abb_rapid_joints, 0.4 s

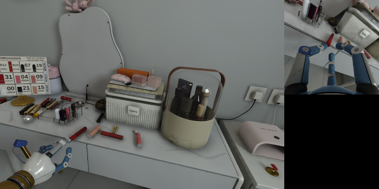R joints 116 112 58 114 -13 29 -28, 458 -117 18, 80 59 -10, 59 -80 1, 27, tips 0 -22 146, 18 11 146, -19 11 146. Torso joints 502. Base. Camera 370 -594 419, 63 67 -39, 75 -65 9
MoveAbsJ [115.9,111.8,57.7,114.0,-12.7,28.5,-27.8], vmax, fine, tool0;
g_MoveTo 26.7;
Set_thumb [0.0,-21.5,146.5];
Set_index [18.3,10.7,146.2];
Set_middle [-18.5,10.6,146.2];
Set_torso [502.2];
Set_base [0.0,0.0,0.0];

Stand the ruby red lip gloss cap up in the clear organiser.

MoveAbsJ [119.5,114.3,54.7,119.7,-13.9,18.8,-29.6], vmax, fine, tool0;
g_MoveTo 27.1;
Set_thumb [0.0,-21.8,146.6];
Set_index [18.5,10.9,146.3];
Set_middle [-18.7,10.8,146.3];
Set_base [0.0,0.2,0.0];
